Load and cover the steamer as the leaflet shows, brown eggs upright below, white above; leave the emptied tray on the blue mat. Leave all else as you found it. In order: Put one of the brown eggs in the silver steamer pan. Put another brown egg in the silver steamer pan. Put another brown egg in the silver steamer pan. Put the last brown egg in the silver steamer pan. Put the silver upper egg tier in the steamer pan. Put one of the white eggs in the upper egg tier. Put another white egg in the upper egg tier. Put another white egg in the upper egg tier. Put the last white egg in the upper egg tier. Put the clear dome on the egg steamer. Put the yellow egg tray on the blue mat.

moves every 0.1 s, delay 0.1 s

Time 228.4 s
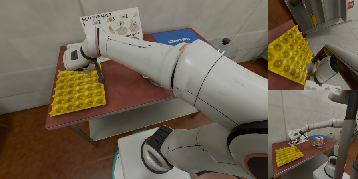C553 R444606363495582557400499493023t521536676i522596678m509564589r485561579l469559572e545536254

R548490524498509499500
R548490523498509499500
R548490522498509499500
R549490521498509499500
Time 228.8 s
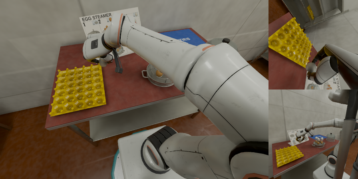C553 R464601372502584555400498505023t521536676i522596678m509564589r485561579l469559572e543537248

R549490521498509499500
R549490520498508499500
R550490519498508499500
R550490517498509499500
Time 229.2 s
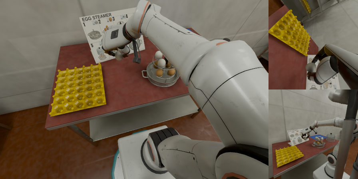C553 R486597380507585552401498517023t521536676i522596678m509564589r485561579l469559572e537537246

R549491516498509499500
R550490516498509499500
R550490515498509500500
R551490514498509500500
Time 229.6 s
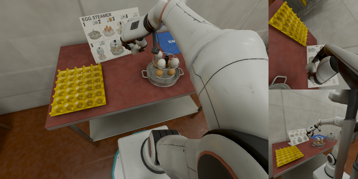C553 R508592386512587548404497529023t521536676i522596678m509564589r485561579l469559572e531536248

R551490514498508499500
R550491513497508499500
R551491512497509499500
R550491512498509499500
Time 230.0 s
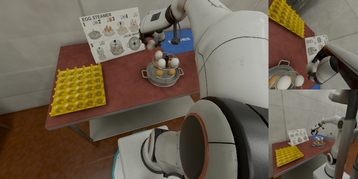C553 R529588391517589542409498540023t521536676i522596678m509564589r485561579l469559572e527534255

R552491512498508499500
R551498511498508499500
R547507508498509499500
R535521503498507499500
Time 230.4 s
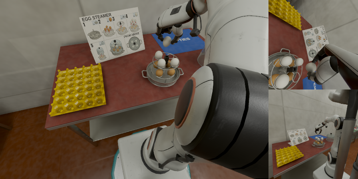C553 R551587395521591537414499552023t521536676i522596678m509564589r485561579l469559572e528533264

R520531499499505499500
R509531497500503499500
R503523496500502499500
R500512497
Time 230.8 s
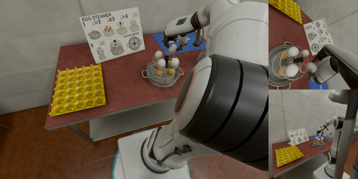C553 R557599394523591534417500556023t521536676i522596678m509564589r485561579l469559572e528533265

hold
hold
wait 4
R499499500
hold
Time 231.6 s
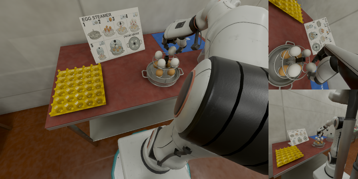C553 R557600394524591534417500556023t521536676i522596678m509564589r485561579l469559572e528533265

hold
hold
R500505501500500498500
R499510502499500496500
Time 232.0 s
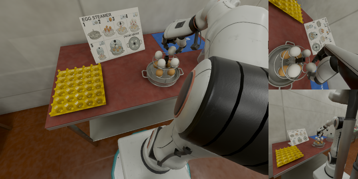C553 R557601395525591534417501556023t521536676i522596678m509564589r485561579l469559572e528533265

R499512501499500496500
R499510500
R500509500500500499500
R500508500t500508499i501493499
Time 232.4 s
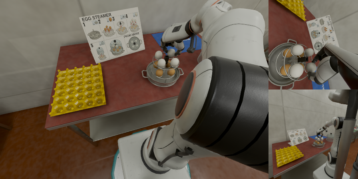C553 R557606395528590533417505556023t521536676i522596678m509564589r485561579l469559572e529533265

R499506499t500503500i500498500
R500502499t500499500i500501500
Ri500501500
Rt501498500i500501500
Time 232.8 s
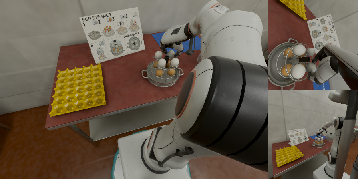C553 R556608395528590533417505556026t521534677i522598678m509564589r485561579l469559572e529533265

R500500500t501498500i500502500
Rt500494500i500506500m500499502r500499502l500499502
Rt500495500m500499508
Rt500497500m500497511r500497508l501497507
R500498499m500498510r500498505l501498504
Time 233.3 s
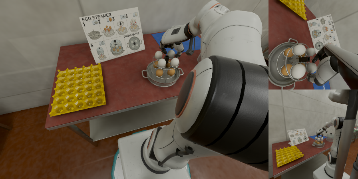C553 R556608395528590533417505556033t521529677i521604678m509562597r486559583l469558575e529533265

R500489499m500500507r501496506l501498508
R501478500500501500500m500501505r501497505
R506469502500504500500l501499505
R514466504501507500500r500500503
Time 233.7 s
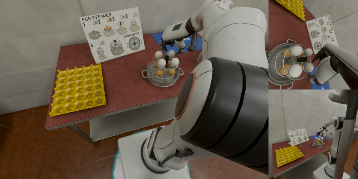C553 R558600395529590533419505558033t521529677i522604678m509562605r487555591l469555583e528533264

R529475508501508500500l501500502
R542489512501509500500r499501502
R549496514501510500500
R549496513501510500500r500501502
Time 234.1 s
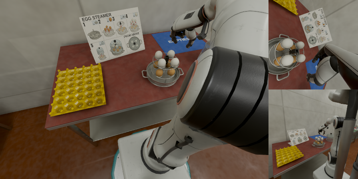C553 R574592400533590530427504569033t521529677i522604678m509562605r486556593l470555585e531533271

R549496513501510499500r500501501
R549496514501510499500
R549496514501510499500
R549496514502511499500
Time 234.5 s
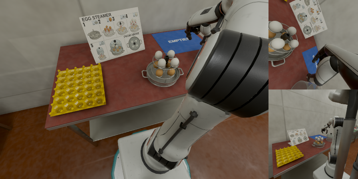C553 R595590406536590525438503579033t521529677i522604678m509562605r486557594l470555585e538534282

R549496513502511499500
R549496513502510498500
R550496514502510498500
R548496514502510498500
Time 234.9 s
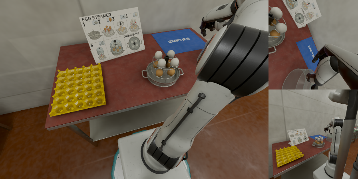C553 R617589411540590520451502587033t521529677i522604678m509562605r486557594l470555585e548537292

R549495513501510498500
R548495513502510499500
R546496513502509499500
R541498512502508498500
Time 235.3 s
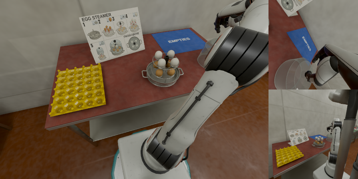C553 R638587417542590515465501594033t521529677i522604678m509562605r486557594l470555585e559544302

R529504508502507498500
R514510504501505498500
R504507502501503498500
R500502501
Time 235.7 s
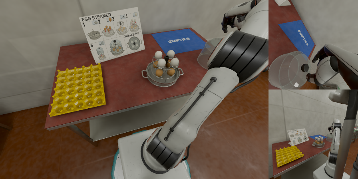C553 R646590419544589512472501596033t521529677i522604678m509562605r486557594l470555585e563547306

hold
hold
hold
hold
R498499499
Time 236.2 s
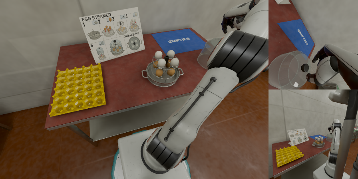C553 R646590419545589513472500596033t521529677i522604678m509562605r486557594l470555585e563547306

hold
hold
R499498499
hold
R499500498
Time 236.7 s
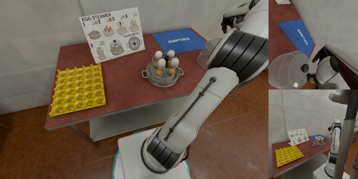C553 R646590419545589513472500596033t521529677i522604678m509562605r486557594l470555585e562546306

R499506498
R499512499
R499515499
R499514499t500503500i500496500
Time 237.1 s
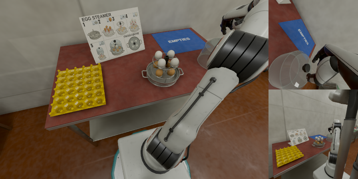C553 R646594419545589512472500596033t521529677i522604678m509562605r486557594l470555585e562546305

R499513499t500509500i500490500
R499511499t500512500i500487500
R499506499t500511500i500493499
Rt501500500
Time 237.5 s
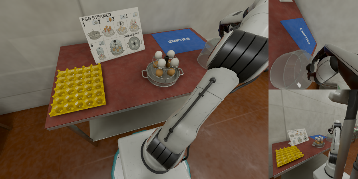C553 R646599419545589513472500596020t521537677i522594679m509562605r486557594l470555585e561546305

Rt501505498i501492498m500500498r500501498l500500498
Rt502512496i502485496m500499495r500500496l500500496
Rt502518495i502481495r500500496l501500496
Ri502483495m500500495r500500496l501501496
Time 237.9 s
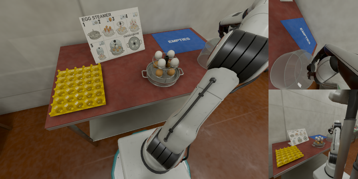C553 R646600419545589513472500596018t521537676i522592678m509562602r486557591l470556582e562546305

Rt502518496i503482495m500500495r500500496l501501496
Ri503482495r500501496
Rm500500496r500501496l500501497
Rm500500496r500501496l500501497
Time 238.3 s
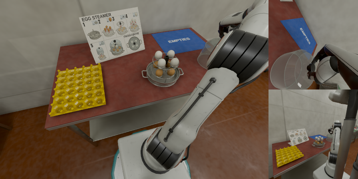C553 R646600419545589513472500596018t521538676i522592678m510561596r486557586l470557578e562546305

R499497499
R499487499500499500500m500501496r499501497l500501497
R498474499500498500500
R495458497501496500500m500501497r499502498l500501498
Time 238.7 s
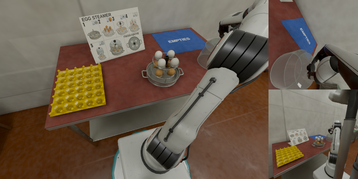C553 R646597419544589513471500596018t522538676i522592678m510562591r486558582l469558574e562546305

R489451494500493500500
R476457489500490500500
R463466484500488500500t500518495m500501499r500502499l500501499
R455472482500487500500
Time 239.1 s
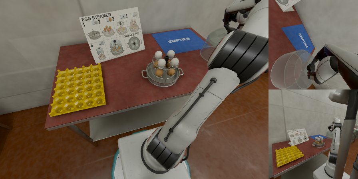C553 R638580416543588519460500592018t522538676i522592678m510563589r486560580l469559573e559543301

R453475481500487501500
R453477481499487501500
R452477481499487501500
R452477482499487501500
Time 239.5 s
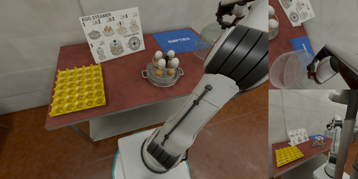C553 R619570409539588527443500582019t522538676i522592678m510564588r486561580l468560572e549538292

R453477481499487501500
R453477481499487502500
R453477482499487502500
R453477482499487501500
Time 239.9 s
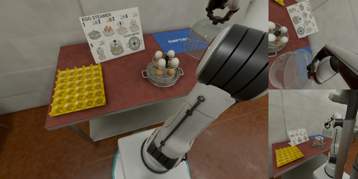C553 R598560402533588535428500569019t522538676i522592678m510564588r486561580l468560572e542535284

R453477482499487501500
R453477482499487501500
R454478482498487502500
R454478482498487502500
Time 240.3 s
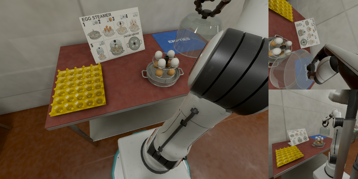C553 R578551395526588540416500554019t522538676i522592678m510564588r486561580l468560572e536533278

R454478483499487501500
R453480482499486501500
R454487483499486501500
R462505486499488501500
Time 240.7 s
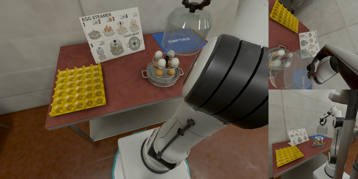C553 R558543387518588544407501536019t522538676i522592678m510564588r486561580l468560572e533533273

R474522489499491501500
R488526495499494502500
R495521498
R499512499
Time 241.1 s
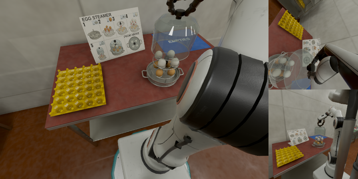C553 R548551384512588546403500525019t522538676i522592678m510564588r486561580l468560572e529533268

hold
R500498499500499500500
hold
hold
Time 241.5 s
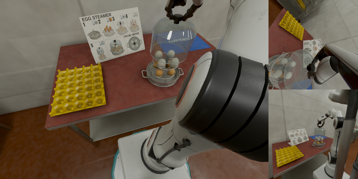C553 R548553384511588545403500524019t522538676i522592678m510564588r486561580l468560572e529533268

hold
hold
R500499499
R501499499
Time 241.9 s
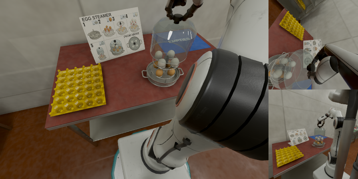C553 R548553384511588545403500524019t522538676i522592678m510564588r486561580l468560572e529533268

hold
hold
hold
R500510500
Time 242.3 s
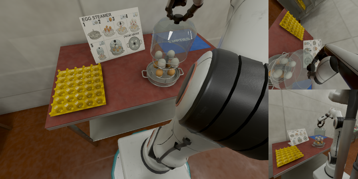C553 R548553384511588545403500524019t522538676i522592678m510564588r486561580l468560572e529533268

R500522500
R501531500
R500534499
R500537499
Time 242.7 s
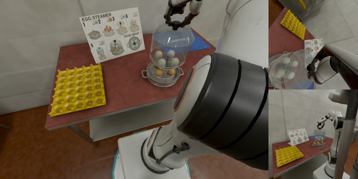C553 R548564384511589545403500524019t522538676i522592678m510564588r486561580l468560572e528533264

R500536499
R500535499
R500531499
R500522499
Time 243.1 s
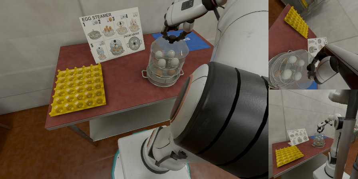C553 R548581384511589545403500524019t522538676i522592678m510564588r486561580l468560572e526533262

R500513499
R500509499t499518495
R500510499
R500509499
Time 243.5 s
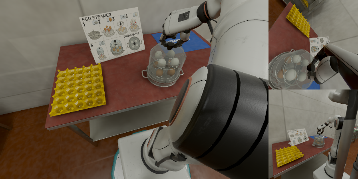C553 R548588384511588545403500524019t521538676i522592678m510564588r486561580l468560572e526533262

R499508499
R500504499
hold
R500499499
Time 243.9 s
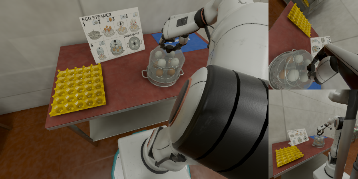C553 R548591384511588545403499524019t520538676i522592678m510564588r486561580l468560572e526533261

hold
R500500500t501513497i502487497
R500499500t500505499i500495499
Rt500499500i500501500
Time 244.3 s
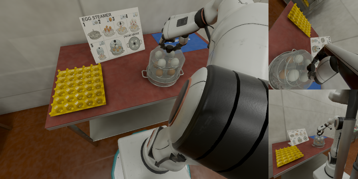C553 R548591384511588545403499524020t520537676i522593678m510564588r486561580l468560572e526533262

Rt500499500i500501500
Rt500499500i500502500
Rt500498500i500502500
Rt500495500i500506500m500499503r500499502l500499502
Rt500490500i500510500m500499508r500500505l501497506
Rt501493500i500509500m499499508r500497508l501498504
